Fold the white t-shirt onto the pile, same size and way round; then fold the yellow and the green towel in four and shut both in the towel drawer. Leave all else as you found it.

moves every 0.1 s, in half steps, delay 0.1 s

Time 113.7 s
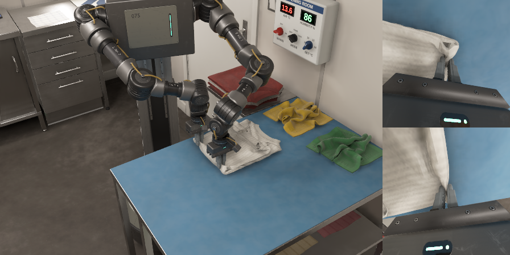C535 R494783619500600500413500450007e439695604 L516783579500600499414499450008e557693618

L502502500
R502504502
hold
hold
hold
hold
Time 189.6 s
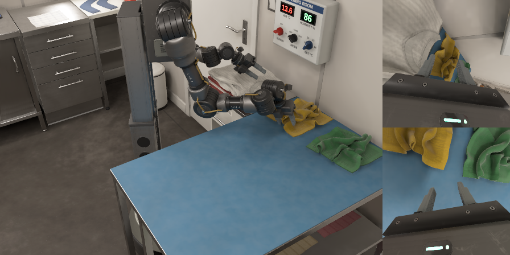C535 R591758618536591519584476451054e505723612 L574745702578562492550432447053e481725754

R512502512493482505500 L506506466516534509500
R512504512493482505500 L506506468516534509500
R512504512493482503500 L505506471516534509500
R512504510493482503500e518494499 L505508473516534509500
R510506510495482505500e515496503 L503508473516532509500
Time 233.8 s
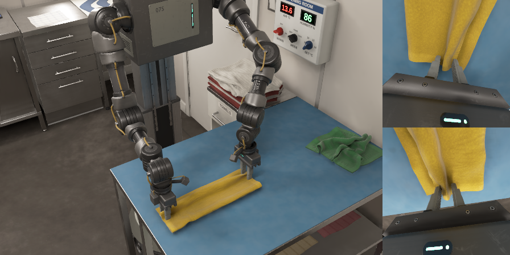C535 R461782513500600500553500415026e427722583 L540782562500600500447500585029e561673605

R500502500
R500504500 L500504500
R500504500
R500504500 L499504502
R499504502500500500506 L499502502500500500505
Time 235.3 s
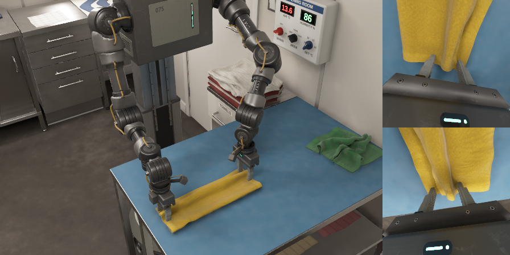C535 R459783515500600499553499415052e426723585 L539783565500600500447500585051e562674606

R495502507 L496502505
R498504506 L497502503
R499504504500500500500
L499502502
hold
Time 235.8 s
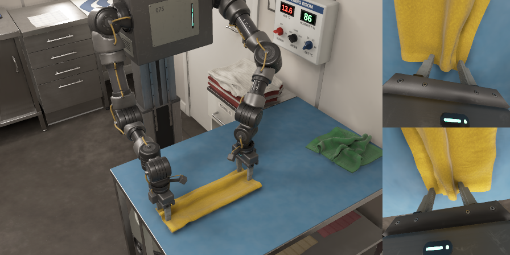C535 R459783516501600499553499415056e425724586 L539783565500600499447501585056e562674606

hold
R499490502 L499490502
R499478502502500501497 L499478502502500501497
R500472500 L500472500500500500496
R500472500 L500470500
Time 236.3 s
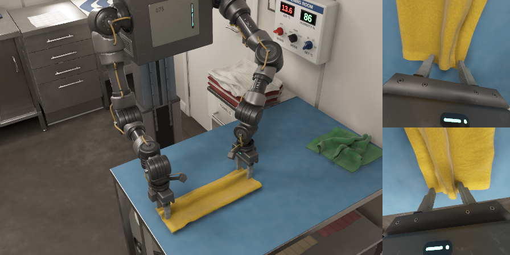C535 R459781516500600500553500415053e425724586 L538781565500600500447500585053e563673606

R500472500 L500472500500500500503
R500474500500498500500 L501474498
R501474498496490500500 L503474499497490501500
R503476499491482501500 L503476499495478502500
R506476502489478502500 L507478498492474503496
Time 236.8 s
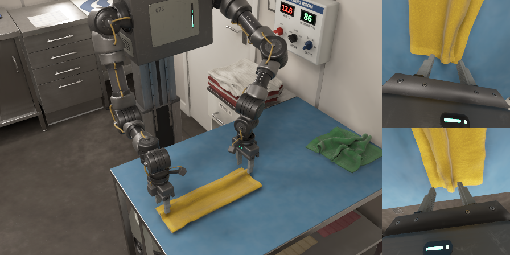C535 R459774516500600498557498418053e425724586 L539773565500600498443501582055e567668606

R509476506489478502497 L509478499490474503494
R512478509489478500500 L511478498491474501500
R513478510489476500500 L514478497493474502500
R515480510489476500500 L516478498492474503500
R516480513489478502496 L520478499490472503497e529488518
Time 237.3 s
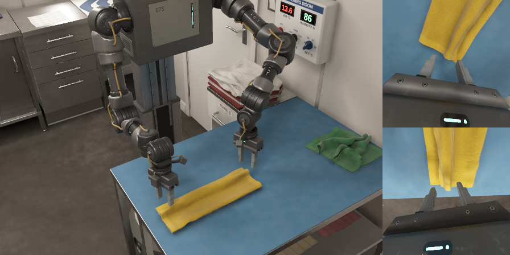C535 R462767518501599487574490434050e421725590 L542767564499599490423506564049e577666612

R521480517489478502500 L520480497490474503500
R523480518487478499500 L522480498493474502500
R525482518489478500500 L524482499493474502500
R524482516489478500500 L522484498492476503500
R515488510494486500500 L515490500495484502500
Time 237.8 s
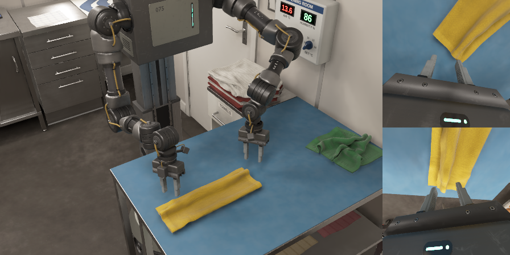C535 R468762522504597476586485452046e417726592 L548762564501598482410508543046e584664617

R505496504498496499497 L506496500498494499497
R500500500500500500497
R498502499500500500497
hold
hold
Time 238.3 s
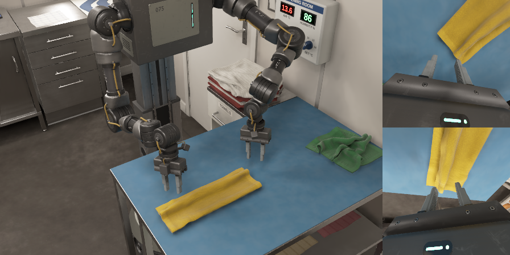C535 R469762522505597475587484454043e416726593 L549761564501598481409509540043e584664617

hold
hold
Le502522511
L498500499e501544524
Le499554530
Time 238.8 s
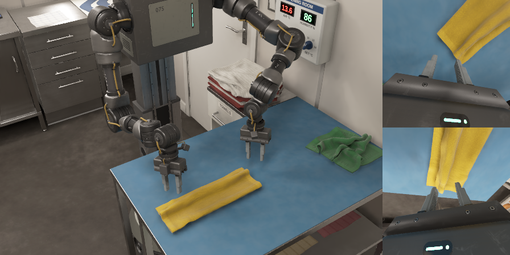C535 R469762522504597475587484453043e416726593 L549761564501598482409509541043e585669619

Le495552528
Le492552527
Le488552525
L500502500500500500500e483552526
Le480548522
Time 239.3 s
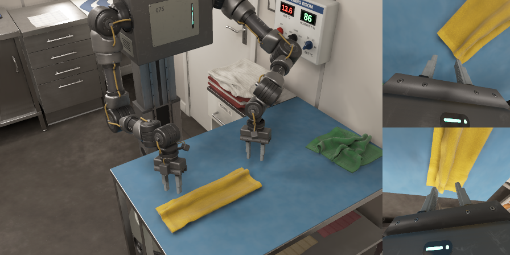C535 R469761523505597475587484453043e417726593 L549761564501598481409508541043e582682626

L500500500e475548520
Le471548519
Le473542515
hold
hold
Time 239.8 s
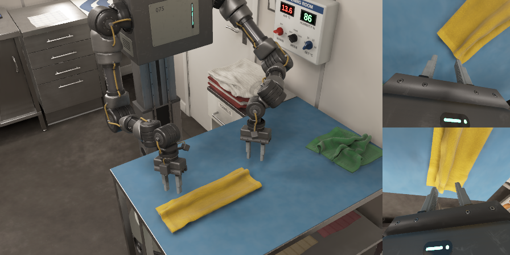C535 R469762523504597475587484453043e416726593 L549762564501598482409508541043e576693630

hold
B500500502
B500500511
B500500526
R504498501 L503500503 B500500541
B500500553
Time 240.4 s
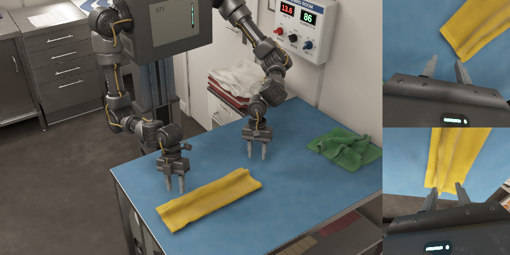C535 R474762523506597476589484457043e419726591 L552761567502598482408509537043e577693634

B500500562
R502500501 B500500567
L499500502 B500500570
B500500569
B500500566
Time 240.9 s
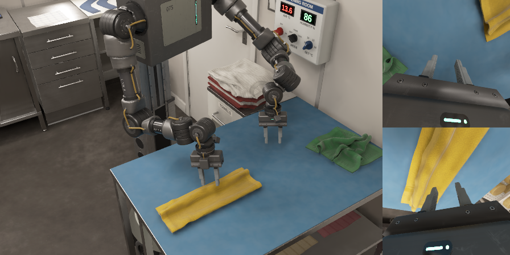C535 R510761532512597478597484481043e442726583 L574762596506598483401509512043e580693670

B500500558
B500500548
B500500535
R496500498 B500500522
L499498496
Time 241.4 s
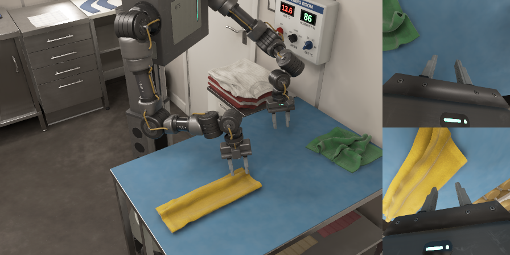C535 R534761544515597480599484500043e455726581 L585762619509598484401508493043e577693690

R497500497 L499500496
hold
hold
hold
L524500498498490501500e510486499
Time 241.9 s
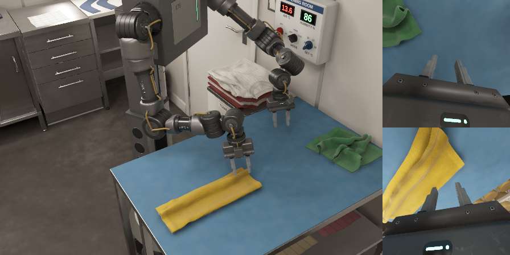C535 R534761544516597481599484500043e455726581 L585762619510598484401509493043e577693690

L550502494497480503500
L562504492495476504500
L560506491495476504500
L556508492497476503500
L552510493497476503500
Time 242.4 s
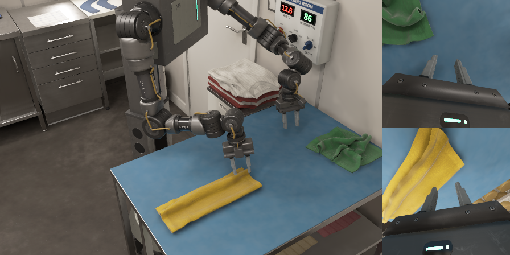C535 R534761544516597480599484500043e455726581 L598763617510598483403505475043e580689688

L546510492495476504500
L545512491495476504500
L542514493497476503500
L536516493497476503500
L532516491497476503500
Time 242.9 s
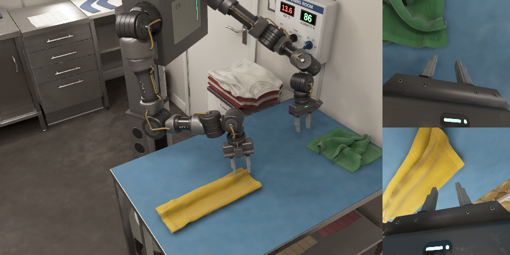C535 R534761544516597480599484500043e455726581 L609766615510598483410501456043e580687684

L530514493497478503500
L526516494497484503500
L523520493498490501500
L520524493500494500500
L520528493500494500500
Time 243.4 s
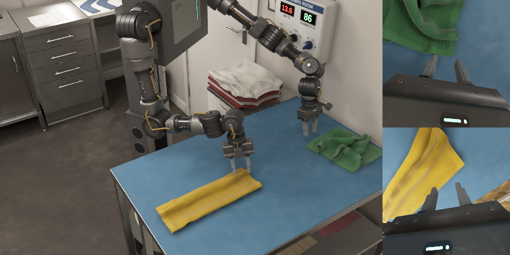C535 R534761544516597480599484500043e455726581 L617771613510598482419498441043e578684674

L518530493498494501500
L519530492497494500500e474478433
L515528493497494497500e477488451
L505534496500494500500e481518490
L501528502e488532513
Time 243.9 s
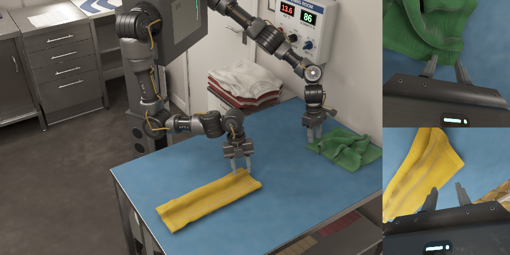C535 R534761544516597481599484500043e455726581 L621779611511598481422497437043e572681662

L499516508e493524514
L505502503500498500500e498506504
L502500499
hold
hold
